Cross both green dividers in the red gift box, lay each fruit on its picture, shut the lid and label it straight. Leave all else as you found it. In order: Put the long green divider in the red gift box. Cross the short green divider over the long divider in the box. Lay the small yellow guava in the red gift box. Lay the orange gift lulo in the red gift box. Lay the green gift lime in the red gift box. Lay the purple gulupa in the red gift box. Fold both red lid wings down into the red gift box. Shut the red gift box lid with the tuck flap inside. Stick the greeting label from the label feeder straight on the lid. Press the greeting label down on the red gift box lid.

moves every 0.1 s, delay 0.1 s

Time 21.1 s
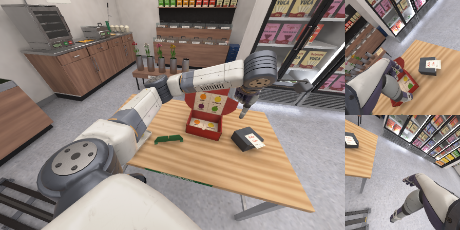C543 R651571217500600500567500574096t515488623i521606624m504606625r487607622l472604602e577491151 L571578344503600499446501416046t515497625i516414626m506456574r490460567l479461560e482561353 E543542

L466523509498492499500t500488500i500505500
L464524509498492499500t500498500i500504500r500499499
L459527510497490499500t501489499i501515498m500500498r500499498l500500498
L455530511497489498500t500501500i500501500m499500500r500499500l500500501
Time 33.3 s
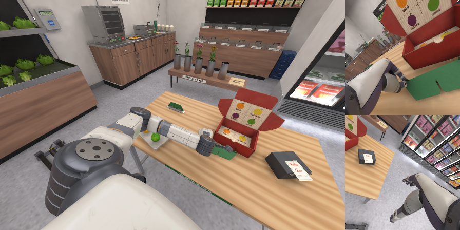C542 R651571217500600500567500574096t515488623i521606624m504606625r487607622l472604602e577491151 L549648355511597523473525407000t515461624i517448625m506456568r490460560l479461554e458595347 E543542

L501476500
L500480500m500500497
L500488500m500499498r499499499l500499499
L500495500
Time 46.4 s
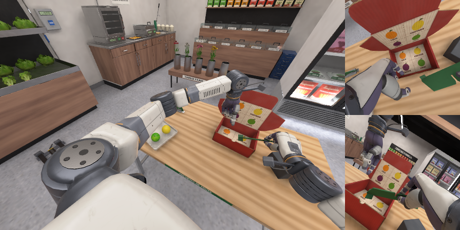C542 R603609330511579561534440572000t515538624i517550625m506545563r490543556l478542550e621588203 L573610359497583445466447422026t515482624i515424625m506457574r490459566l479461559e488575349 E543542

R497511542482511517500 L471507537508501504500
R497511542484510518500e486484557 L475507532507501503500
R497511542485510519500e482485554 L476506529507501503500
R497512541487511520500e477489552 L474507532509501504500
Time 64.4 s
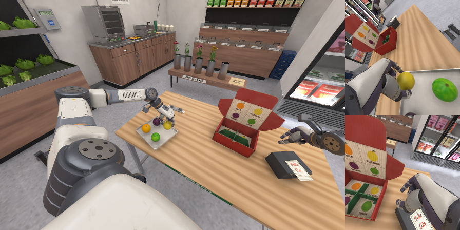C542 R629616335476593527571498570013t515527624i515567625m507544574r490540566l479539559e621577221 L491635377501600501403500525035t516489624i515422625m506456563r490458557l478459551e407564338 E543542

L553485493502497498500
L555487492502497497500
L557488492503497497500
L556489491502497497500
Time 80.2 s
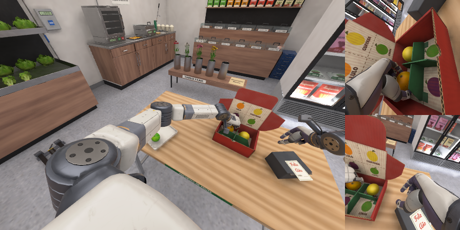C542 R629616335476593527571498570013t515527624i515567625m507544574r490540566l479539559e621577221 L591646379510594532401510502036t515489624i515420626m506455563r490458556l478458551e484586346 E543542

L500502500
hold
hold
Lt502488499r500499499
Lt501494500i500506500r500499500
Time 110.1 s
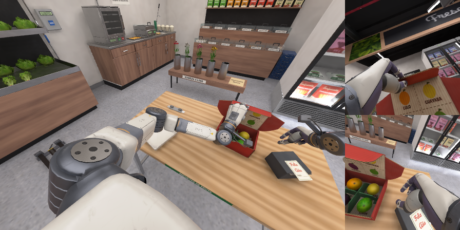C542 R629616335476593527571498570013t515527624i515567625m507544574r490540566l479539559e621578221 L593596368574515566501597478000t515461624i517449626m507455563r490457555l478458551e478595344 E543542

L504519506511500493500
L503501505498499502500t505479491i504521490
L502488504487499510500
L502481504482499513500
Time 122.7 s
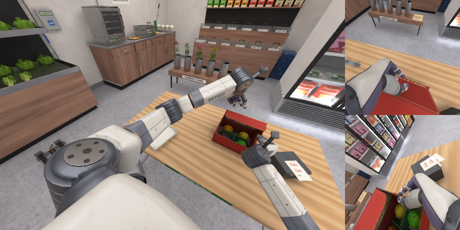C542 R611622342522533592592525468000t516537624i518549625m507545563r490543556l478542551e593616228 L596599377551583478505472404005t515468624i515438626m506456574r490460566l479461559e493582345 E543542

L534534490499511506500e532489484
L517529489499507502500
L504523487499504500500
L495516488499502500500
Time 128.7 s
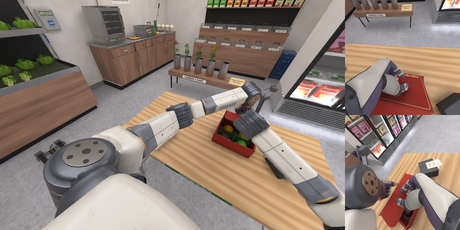C542 R585596349504555584594526479006t515532624i516562625m506543574r490540566l479539560e599591249 L605615369540586469493469405005t515467624i515438626m506456574r490460566l479461559e504582339 E543542

R499503499 Lt498501501
R498506498 L499501499500499500500
R498509497
R499509497 Lt498502500
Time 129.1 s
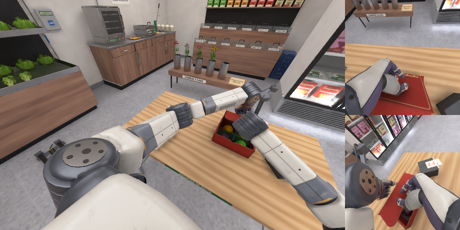C542 R584597349504555584594526479006t515532624i516562625m506543574r490540566l479539560e599591248 L605615369540586469494469405004t515467625i515438626m506456574r490460566l479461559e504582339 E543542

R499510498
R499511498 L500501499t498503500
R499512499
R499514499
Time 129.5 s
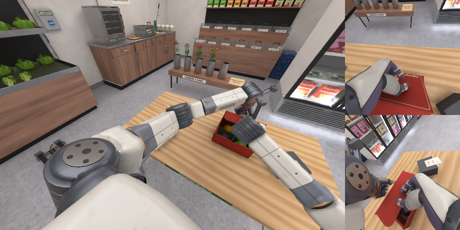C542 R584602348504554584594526479005t515532624i516561625m506543574r490540566l479539560e599594247 L605615368540586469494469405004t515467624i515438626m506456574r490460566l479461559e504582339 E543542

R499516498e500506496 L499501498t498503500
R498519497i499500501e500507495 L498502496
R498521497e499508495 L496503495
R498523498e497510494 L496503495
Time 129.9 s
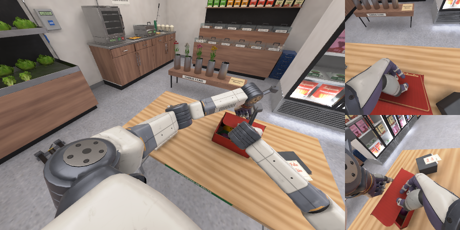C542 R583608347504554584594526479005t515532624i516561625m506543574r490540566l479539560e599596245 L604615367540586470494469405006t514468624i515438626m506456574r490460566l479461559e504583339 E543542

R500525499e497510494 L495504494
R500525501e497510495 L495505493t500500501
R501524502e496509496 L495506493t501499500
R501521503i499503500e496507497 L496507493500500500500t501498500
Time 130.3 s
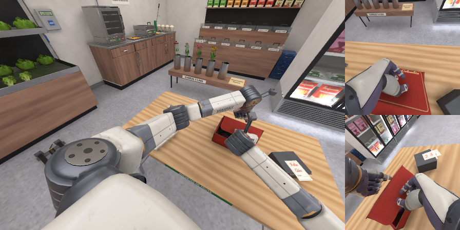C542 R583617346504554584594526479004t515532624i516559626m506543574r490540566l479539560e598600243 L602617365541586470494469405007t514469625i515438626m506456574r490460566l479461559e501585340 E543542

R501519503e497506498 L496507494
R501517502i499505501e497506498 L496508494
R501514501i499506501e498505498 L496508495
R500512500e498504498 L496508495
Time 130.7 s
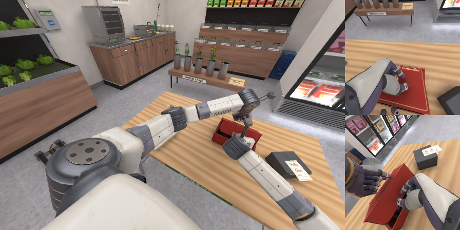C542 R583625347504555584594526479004t515532624i516558625m506543574r490540566l479539560e597603242 L601620362541586470494470405004t516467624i515438626m506456574r490460566l479461559e499588340 E543542

R500511499i499507501e498504498 L496508495
R500509498e498503498 L497508495t498502500
R500508498i499507502 L498508496
R499505498 L498507496t497503501
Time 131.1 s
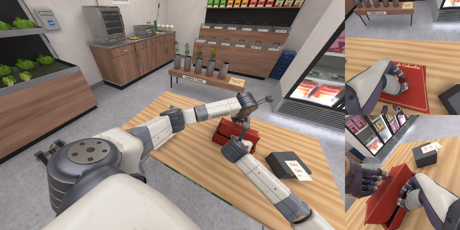C542 R582629346504555584594526479005t515532624i516560625m506543574r490540566l479539560e596605240 L599623360541586470494470405003t517465624i515438626m506456574r490460566l479461559e497590340 E543542

R500503498i499506502 L498506497t497504501
R500502499i499505501e496507497 L498506498
R500501499e494510497 L499505498t496506501
R500501499i499503500e494509497 L499505498
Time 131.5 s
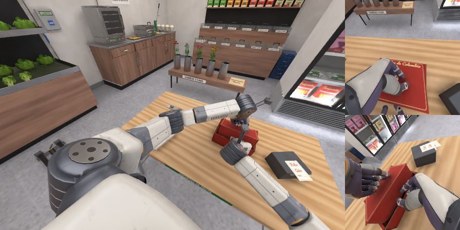C542 R582631345503555584594526479006t515532624i515564626m506543574r490540566l479539560e595606239 L598624359541586470494469405003t517465624i515438626m506456574r490460566l479461559e496592339 E543542

R500500499 L499504498t495506501
Ri500501500 L499504498
Li500501499
Ri499500500 L500503498t495505501
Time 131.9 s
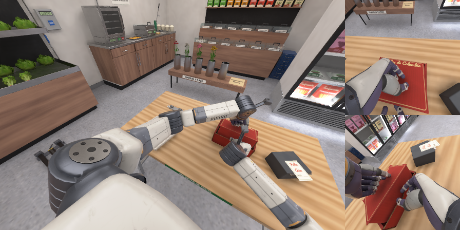C542 R581632344504555584594526479007t515532624i515564626m506543574r490540566l479539560e594609238 L598625359541586470494469405005t516467624i515438626m506456574r490460566l479461559e495592339 E543542

Ri500499500
Lt495505501i500499500
Ri500499500 L500502499
R498497498i500499500
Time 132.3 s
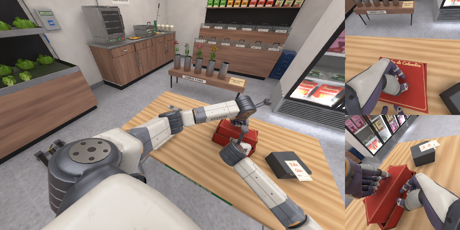C542 R581632344504555584594526479006t515532624i515563626m506543574r490540566l479539560e594609238 L598625359541586470494469405005t515468625i516439625m506456574r490460566l479461559e495592339 E543542

R495494493i500499500
R491492487i500499500 L499502498
R488491481 L498503497
R487492481 L497504495
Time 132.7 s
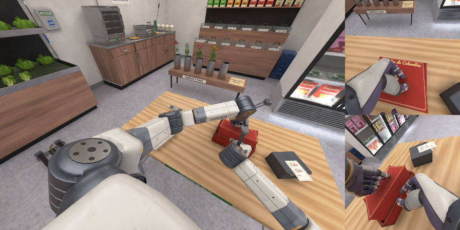C542 R579629340504555584594526479006t515532624i515562626m506543574r490540566l479539560e594610237 L598626358541586470494469405006t514469625i516439625m506456574r490460566l479461559e495592339 E543542

R490494486 L496504494
R494496492e502499499 L495505492
L494506491t498502500
L493508489
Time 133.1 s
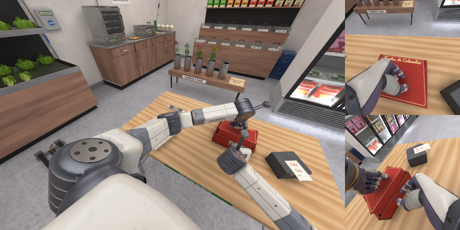C542 R575627335504554584594526479006t515532624i515562626m506543574r490540566l479539560e594611234 L596627356541586470494469405008t512471625i516439625m506456574r490460566l479461559e494594339 E543542

R500500500 L492510488t502498499
L492511488t503497500i499500501
L493512490t503497500
L494511491t502498500
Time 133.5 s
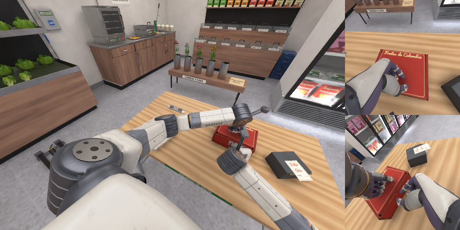C542 R575627335504554584594526479006t515532624i515562626m506543574r490540566l479539560e595611234 L593631351541586470494470405006t514469625i516439625m506456574r490460566l479461559e490597339 E543542

L495510493
L496508495
L498506496
L499505497i499498500
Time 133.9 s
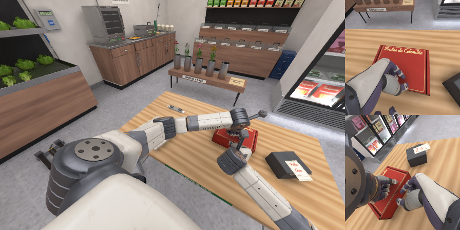C542 R575627335504554584594526479006t515532624i515562626m506543574r490540566l479539560e595611234 L591634349541586470494470405004t515468625i516440626m506456574r490460566l479461559e488600338 E543542

hold
Li499497500
hold
Li499496501
E499500
Li499495501 E484501
E456501
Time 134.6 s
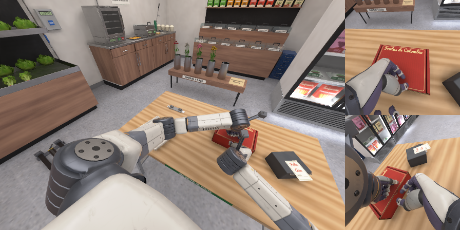C542 R575627335504554584594526479006t515532624i515562626m506543574r490540566l479539560e595611234 L591634348541586470494470405004t515468625i516440625m506456574r490460566l479461559e488600338 E543542

Li499495501 E420502
E389503
Li499494502 E367504
E360504
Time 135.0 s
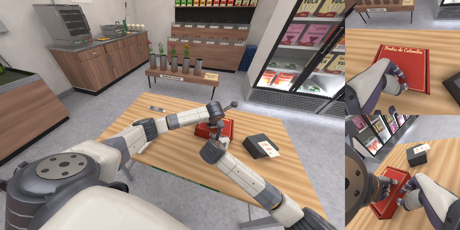C543 R546627351482554582596526504006t515532624i515562626m506543574r490540566l479539560e590611259 L558634368547586482519470406004t515468625i516440625m506456574r490460566l479461559e460600332 E528543

E367504
Li498494501 E387503
E421502
hold
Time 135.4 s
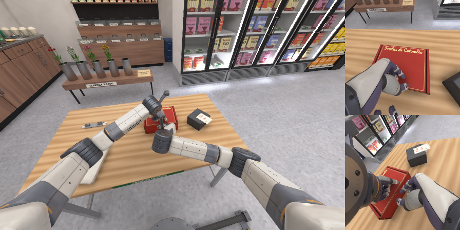C544 R482626359445554563583526550006t515532624i515562626m506543574r490540566l479539560e565610300 L484633380550586507561470427004t515468625i516440625m506456574r490460566l479461559e416600301 E499544

Li498493501
hold
hold
hold
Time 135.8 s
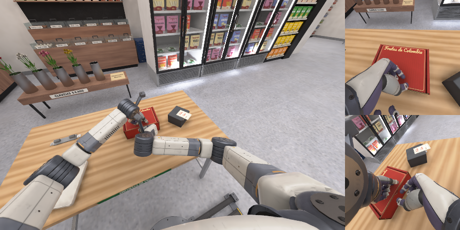C544 R455626353433554551571526566006t515532624i515562626m506543574r490540566l479539560e549610312 L453633374548586517575470441004t515468625i516439625m506456574r490460566l479461559e403600283 E487544

hold
Li498493502
R505500503500499498500t500489500i500511500 L500499500
R515498506499495495500t500482500i500518500e515502498 L500489500
R525497511500491491500t500484500e527500499 L495482500
R533496513500488488500e536492504 L488479499i500500499
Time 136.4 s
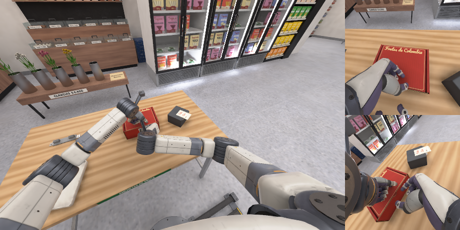C544 R459626354433558547569523569024t515520625i515574626m506543574r490540566l479539560e551610312 L453631373548586516575469442007t515468625i515434627m506456574r490460566l479461559e403599283 E487544

R537495514502486486500e543482509 L477484495i501504499
R539494515503484485500e547476509 L464491492500501500500i501505499
R542494517504482483500e552472506 L454496491
R544494517506480482500e554469502 L450500490
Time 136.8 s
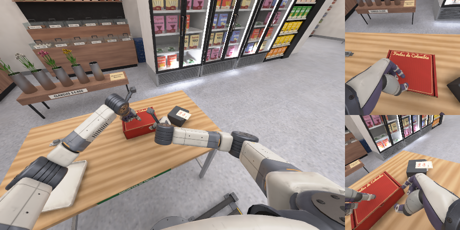C544 R474624360438569536556508582032t515514624i515580626m506543574r490540566l479539560e568604315 L442625371548586516575470441005t515468625i516438626m506456574r490460566l479461559e396597280 E487544

R545495517509478482500e555467497 L449501488e469493475
R544495516511477482500 L448503488
R542495515513477484500 L449503488
R541496515514477485500 L452504489
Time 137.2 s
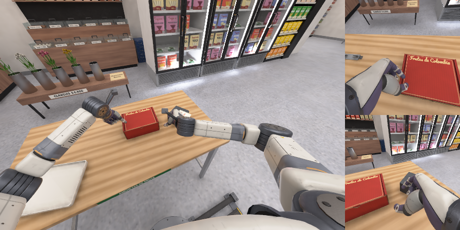C544 R492623367447580528528485595032t515514624i515580626m506543574r490540566l479539560e590592314 L421626366548586516575470441005t515468625i516439626m506456574r490460566l479461559e384594270 E487544

R540497514516478487500 L457503490
R541496515517478489500e541474475 L462504491
R541497514518477492500e537476473 L466503492500499500500
R541497515520477494500 L470502493
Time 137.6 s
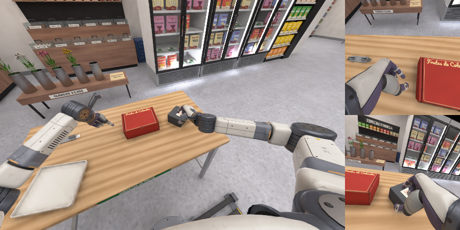C544 R509621373452582531493461592032t515514624i515580626m506543574r490540566l479539560e608581306 L404627362548586516575469441005t515468625i516439626m506456574r490460566l479461559e377593261 E487544

R537499512518479496500 L477502495
R531499510516483497500 L485501497
R525499508513486499500 L492501499
R522500507512487500500 L494501499
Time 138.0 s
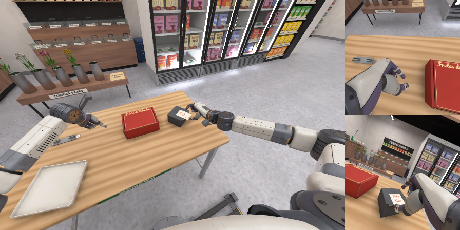C544 R523620378448577537468442574032t515514624i515580626m506543574r490540566l479539560e619577295 L396628360548586516575469441005t515468625i516439626m506456574r490460566l479461559e374592257 E487544

R521501508512488500500
R520503507511488501500
R519503507511489502500
R517504507510491502500
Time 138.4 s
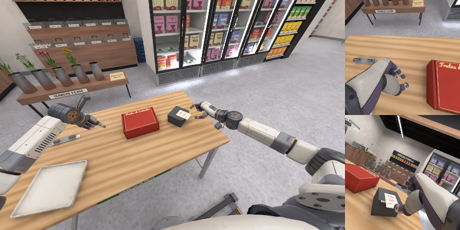C544 R530620381442571539457432560032t515514624i515580626m506543574r490540566l479539560e619590286 L395628360548586516575469441005t515468625i516439626m506456574r490460566l479461559e373592256 E487544

R512505506509492502500
R506503503506495502500
hold
hold
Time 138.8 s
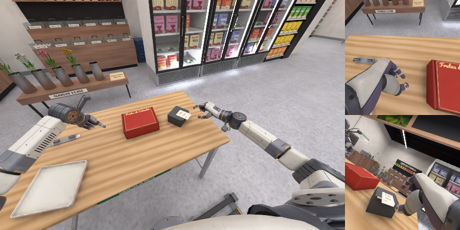C544 R535622383436565540453425546032t515514624i515580626m506543574r490540566l479539560e614601282 L395628360548586516575469442005t515468625i516439626m506456574r490460566l479461559e373592256 E487544

R500499501500500500500
hold
R500500500
R499504500t500506500i500495500
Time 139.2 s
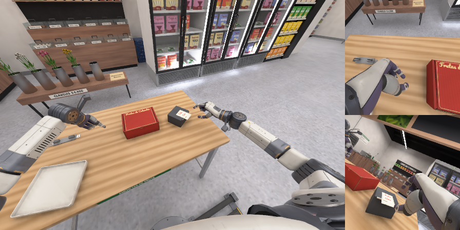C544 R535622383435564541453424545032t515514624i515580626m506543574r490540566l479539560e614601282 L395628360548586516575469442005t515468625i516439626m506456574r490460566l479461559e373592256 E487544

R497513501
R495522503t500506500i500494500
R494527503t500505500i500494500
R492527505t500504500i500494500
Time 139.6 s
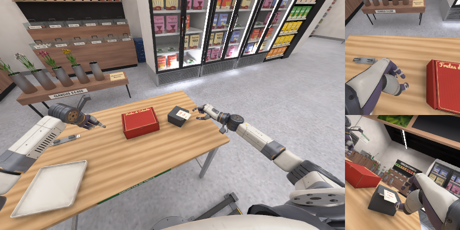C544 R534628384435564541453424545024t515520625i515574626m506543574r490540566l479539560e612604282 L395628360548586516575469442005t515468625i516439626m506456574r490460566l479461559e373592256 E487544

R489523507t500504500i500493500
R486516508t500504500i500493500
R484509509t500505500i500493500
R485505509t500505500i500493500
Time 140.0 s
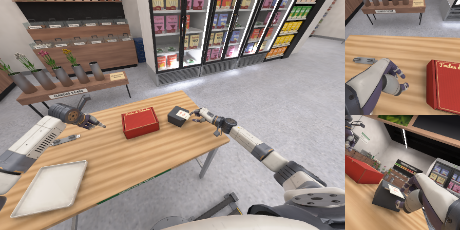C544 R529636387435564540453424545015t515525625i515566626m506543574r490540566l479539560e605610284 L395628360548586516575469442005t515468625i516439626m506456574r490460566l479461559e373592256 E487544

R487501509t499505500i500493500
R490501506t500505500i501493500
R495500503t500505500i501493500
Rt500505500i501493500
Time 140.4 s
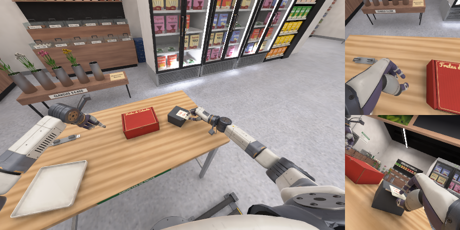C544 R524637390435564540453424545005t515531625i516558626m506543574r490540566l479539560e601611288 L395628360548586516575469442005t515468625i516439626m506456574r490460566l479461559e374592256 E487544

Rt500505500i501494499
Rt500506500
Rt500506499
Rt500505498i500496499
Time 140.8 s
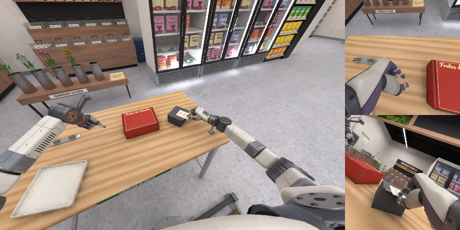C544 R524637390435564541453424545000t515534625i517551626m506543574r490540566l479539560e600611288 L395628360548586516575469442005t515468625i516439626m506456574r490460566l479461559e373592256 E487544

Rt501508497i501491497m500500497r500500498l500501498
Rt501511496i502487495r500500497l501500497
Rm500500497l501501497
Rm500500497r500500497l501501497
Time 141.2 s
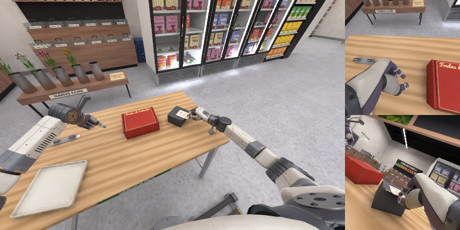C544 R524637390435564541453424545000t515537624i517551625m506543572r490540564l479539557e601611288 L395628360548586516575469442005t515468625i516439626m506456574r490460566l479461559e374592256 E487544

Rm500500497r500500497
Rm500500497l500500498
Rm500500497r500500497l500500498
hold
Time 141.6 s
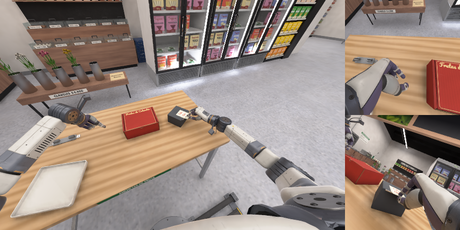C544 R524637390435564541453424545000t515537624i517551625m506543568r490540560l479540555e601611288 L395628360548586516575469442005t515468625i516439626m506456574r490460566l479461559e374592256 E487544

R501501500m500500497r500501497l500501498
R503496498
R507489496m500500497l500501498
R510481494t501508497m500501498r499501499
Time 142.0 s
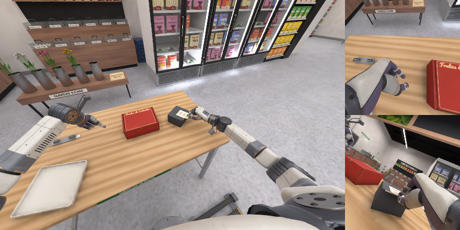C544 R524636390435564541453424545000t515538624i517551625m506544565r490541558l479541552e601611288 L395628360548586516575469442005t515468625i516439626m506456574r490460566l479461559e374592256 E487544

R512474493
R511469493
R509467494m500501499r500501499
R498470494499502500500
